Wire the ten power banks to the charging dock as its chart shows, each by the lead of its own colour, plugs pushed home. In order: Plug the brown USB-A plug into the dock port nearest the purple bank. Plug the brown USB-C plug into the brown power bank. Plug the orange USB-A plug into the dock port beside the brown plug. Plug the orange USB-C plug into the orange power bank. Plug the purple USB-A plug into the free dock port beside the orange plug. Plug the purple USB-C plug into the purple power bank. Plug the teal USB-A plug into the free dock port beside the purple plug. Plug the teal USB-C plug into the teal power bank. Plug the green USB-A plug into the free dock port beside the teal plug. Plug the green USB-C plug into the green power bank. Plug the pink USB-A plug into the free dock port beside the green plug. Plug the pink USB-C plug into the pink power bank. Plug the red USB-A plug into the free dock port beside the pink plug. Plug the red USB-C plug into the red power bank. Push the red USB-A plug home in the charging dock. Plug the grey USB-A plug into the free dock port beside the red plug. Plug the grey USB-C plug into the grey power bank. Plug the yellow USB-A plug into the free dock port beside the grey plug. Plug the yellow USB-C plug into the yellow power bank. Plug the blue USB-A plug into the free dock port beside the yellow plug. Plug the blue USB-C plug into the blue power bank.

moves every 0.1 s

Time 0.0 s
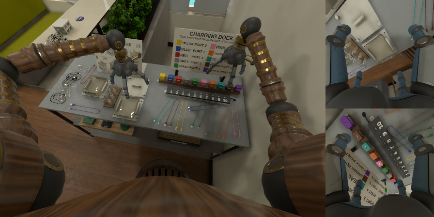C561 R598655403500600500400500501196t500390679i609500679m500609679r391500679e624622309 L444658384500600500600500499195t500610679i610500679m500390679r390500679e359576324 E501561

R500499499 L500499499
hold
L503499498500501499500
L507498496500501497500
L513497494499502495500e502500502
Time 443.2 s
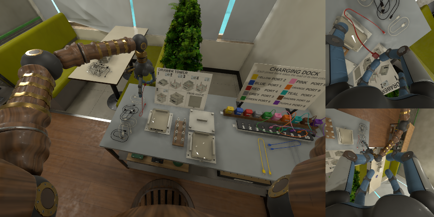C554 R529517375429571500450450571056t500462679i538500679m500538679r462500679e635532315 L468652415502600501403501524005t500512663i616500677m500488664r384500677e391569343 E500554

L500435497499500495500e494474498
L500434497499500494500e494475497
L500434496499500494500e494475496
L501434496499500493500e497476497
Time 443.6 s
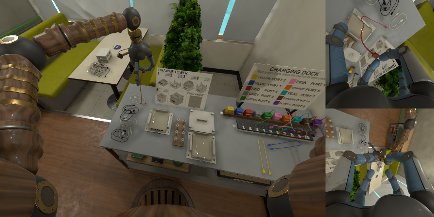C554 R529518375429571500450450571056t500462679i538500679m500538679r462500679e635532315 L468624414510599501403510524005t500512663i616500677m500488664r384500677e386557341 E500554

L502437496499498493500e497478496
L502446493498493493500e497482496
L504457489497487493500
L507471484495479492500
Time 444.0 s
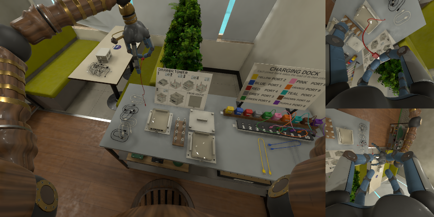C554 R529517375429571500450450571056t500462679i538500679m500538679r462500679e635532315 L470602411520598501402520509005t500512663i616500677m500488664r384500677e383547338 E500554

L509481480494472491500e487500493
L510484478493470491500e487497492
L511482477492470491500e487496491
L512480477490470490500e487498491
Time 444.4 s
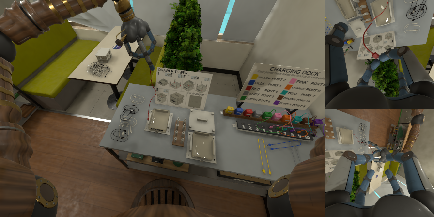C554 R529517375429571500450450571056t500462679i538500679m500538679r462500679e635532315 L476594402532595502412530463005t500512663i616500677m500488664r384500677e376545333 E500554

L512476477489471490500e488495491
L513473477489471490500e489494491
L514470476487471490500e490490490
L514467475486472489500e491489490
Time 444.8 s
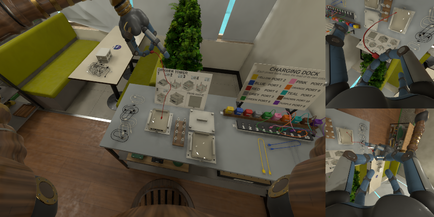C554 R529517375429571500450450571056t500462679i538500679m500538679r462500679e635532315 L482582392544590503443531424005t500512663i616500677m500488664r384500677e370540328 E500554

L515462475485473489500e493488491
L516458474483474488500e495487492
L517455474482476489500e496483491
L516454476482478489500e498483492
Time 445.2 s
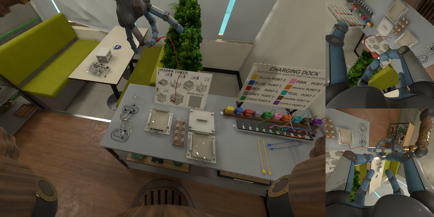C554 R529517375429571500450450571056t500462679i538500679m500538679r462500679e635532315 L490564381557582502481515403005t500512663i616500677m500488664r384500677e367532323 E500554

R497502498 L515458479484481490500e500486494
R492507499 L510469484488487493500e500490496
R485515499 L505482490493493496500
R476525500 L502492496497497497500
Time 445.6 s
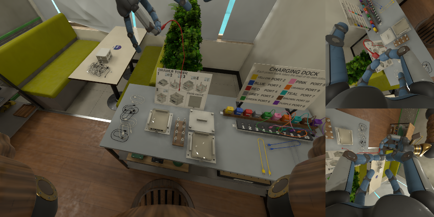C554 R524523375429571500450450570056t500462679i538500679m500538679r462500679e634534317 L494553376563578500500501400005t500512663i616500677m500488664r384500677e366526320 E500554

R471532501e494516511 L500498499
R469533500e494514510 Lt500494495i499500501m500511491r501500501
R473528499 L499499498500501500500t500496497m500508494
R481519498
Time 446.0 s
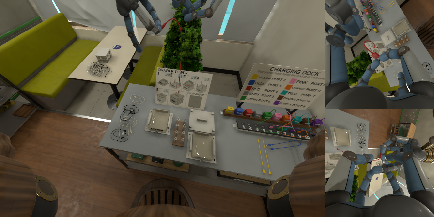C554 R512536376430571500450450571056t500462679i538500679m500538679r462500679e632539320 L494552376564577500499500400005t500512663i615500677m500488664r385500677e366526319 E500554

R489511498
R496504497
hold
hold
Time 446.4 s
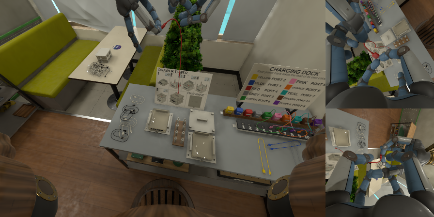C554 R510538376429571500450450571056t500462679i538500679m500538679r462500679e632541321 L494552376564577500499500400005t500512663i615500677m500488664r385500678e366526320 E500554

hold
hold
hold
hold
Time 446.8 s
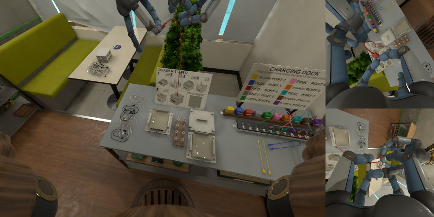C554 R510538376429571500450450571056t500462679i538500679m500538679r462500679e632541321 L494552376564577499499500400005t500512663i615500677m500488664r385500678e366526320 E500554

R501500498
hold
hold
hold
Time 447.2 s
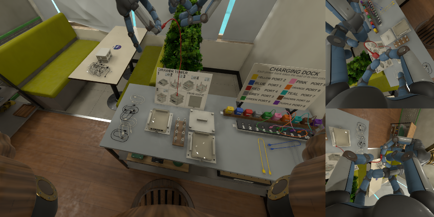C554 R511538376429571500450450571056t500462679i538500679m500538679r462500679e632541321 L494552376564577500499500400005t500512663i615500677m500488664r385500678e366526320 E500554

hold
R499499498
hold
hold
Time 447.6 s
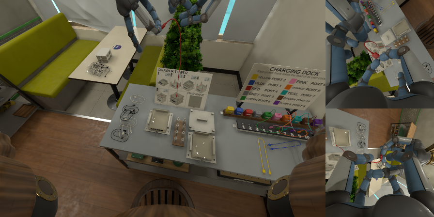C554 R510538376429571500450450571056t500462679i538500679m500538679r462500679e632541321 L494552376564577500499500400005t500512663i615500677m500488664r385500678e366526320 E500554

R500499498
hold
hold
hold
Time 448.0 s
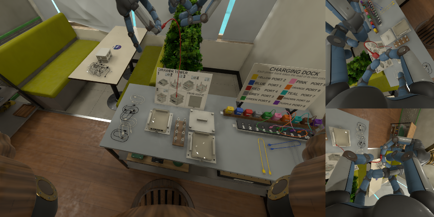C554 R511538376429571500450450571056t500462679i538500679m500538679r462500679e632541321 L494552376564577500499500400005t500512663i615500677m500488664r385500678e366526320 E500554

hold
hold
hold
hold
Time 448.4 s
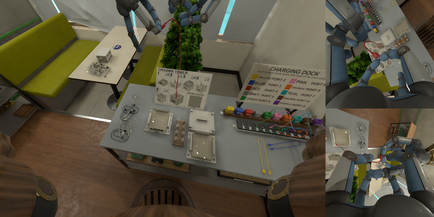C554 R511538376429571500450450571056t500462679i538500679m500538679r462500679e632541321 L494552376564577500499500400005t500512663i615500677m500488664r385500678e366526320 E500554

hold
hold
R499500498i499500500m500499500r501500500
R496502498500501500500t500505500i494500500m500495500r506500500
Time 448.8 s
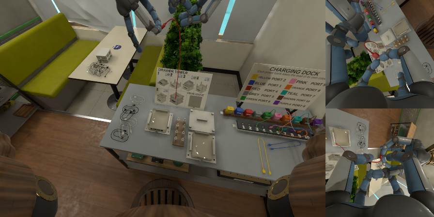C554 R510538376429571500450450571056t500462679i538500679m500537679r462500679e632541321 L494552376564577500499500400005t500512663i615500677m500488664r385500678e366526320 E500554

R492506498
R487509498499501500500t500505500i494500500m500495500r506500500
R484512499t500505500i494500500m500495500r506500500e493502507
R483513499499501500500t500505500i494500500m500495500r506500500
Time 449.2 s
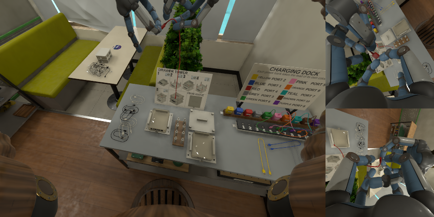C554 R505543376429571500451451572043t500469679i531500679m500531679r470500679e630542323 L494552376564577500499500400005t500512663i615500677m500488664r385500678e366526320 E500554

R484512498499502499500t500505500i494500500m500495500r506500500
R486510498t500505500i494500500m500494500r506500500
R490507498t500505500i494500500m500494500r506500500
R495503498t500505500i493500499m500494499r506500499
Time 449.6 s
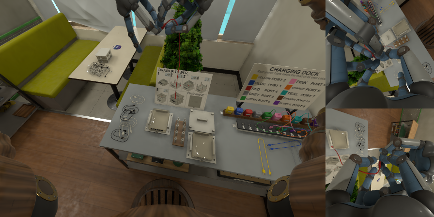C554 R500547376430572501452452573031t500475679i525500680m500526679r476500680e628543325 L494553376564577499499500400005t500512663i615500677m500488664r385500678e366526320 E500554

Rt500505500i493500499m500494499r506500499
Rt500505500i494501500m500494500r506500500 Lt500495496m500509493r500500499
Rt500505500i494501500r505500500 Lt500496497m500508494
Rt500505500i494501500m500495500r505500500 L500499499
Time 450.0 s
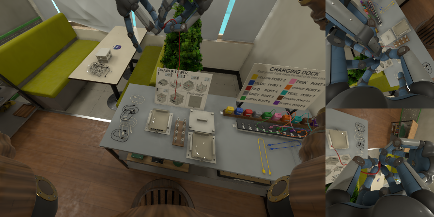C554 R499547376430571501452452573019t500481679i518500680m500520679r482500679e628543325 L494553376564577500499500400005t500512663i615500677m500488664r386500677e366526320 E500554

Rt500505500i493500500m500494500 Lt500495496m500509493
Rt500503500i493500499m500494500r501500499 Lt500494495m500510492r499500500
Rt500500499i498500499m500494500 Lt500493495m500512491
Rt500504498i494500497m500496497r506499497 Lt500492494m500513490
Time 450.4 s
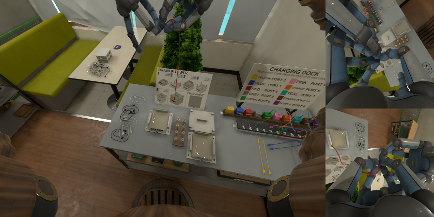C554 R499547376430571501452452573013t500483680i514500680m500515680r482501680e628543325 L494553376564577500499500400005t500512663i615500677m500488663r384500677e366526320 E500554

Rt500506497i492500495m500494496r510499496 Lt500491493m500514488
Lm500515488
hold
Rr508500496
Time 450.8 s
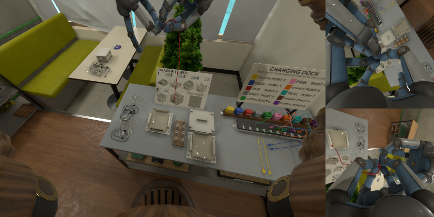C554 R499547376430571501452452573011t500484679i514500680m501515679r484500680e628543325 L494553376564577500499500400005t500512663i615500677m500488663r384500677e366526320 E500554

Ri492499496m499494496
Lt500493494m500511491
L499499498t500498498m500504497
L498500498t500501500m500499500
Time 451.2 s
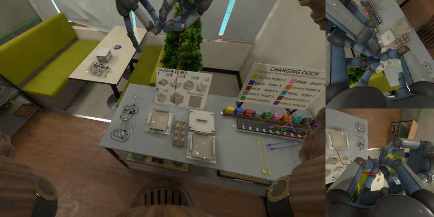C554 R499547376430571501452452573011t500484679i514500680m501515679r484500679e628543325 L494553376564577500499500400005t500512663i615500677m500488663r384500677e366526320 E500554

L492501498t500502500
L485501498t500503500m500497500
L479496496t500503500m500497500
L475491493t500506500i512500494m500494500r489500494e488501489
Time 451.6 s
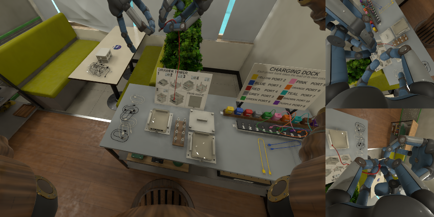C554 R499547376430571501452452573011t500484679i514500680m501515679r484501679e628543325 L489552375564577500499500400010t500515663i615500677m500486663r384500677e362528317 E500554

Ri493498496m498494497 L478489492t500510500i519500490m500489500r481500489
L484490493t500513500i519500489m500486500r480500488
L493493496i515500490m500489500r482500488
Li510500492r487500491
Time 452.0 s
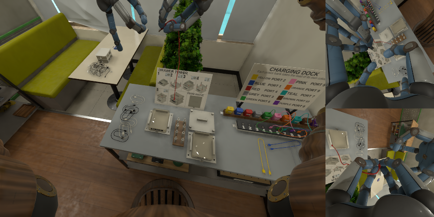C554 R499547376430571501452452573012t500484679i514500679m501515679r484501679e628543326 L482549374564577500500500400036t500528663i635500667m500473663r364500665e358528313 E500554

R501500499499500500500 L502500499i510500492r491500493
R501500499 Li507500494
hold
Lr499500499
